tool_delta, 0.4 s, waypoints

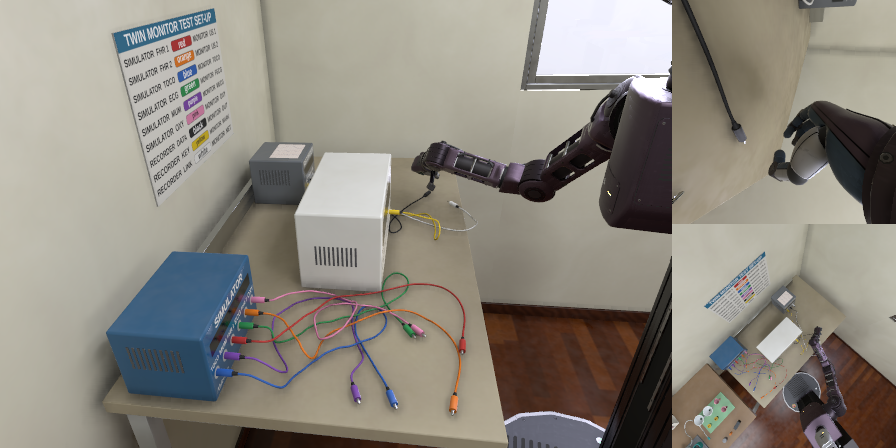R 270 597 1340, 50 66 57, -75 0 66, 11, tips 14 23 90, 14 56 91, 5 36 62, -9 33 55, -18 32 50. Base. Camera 666, -2 49 87, 100 4 0

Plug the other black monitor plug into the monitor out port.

R554499541494499494500t500500500i500500500m500500499r500500500l500500500 B500500500
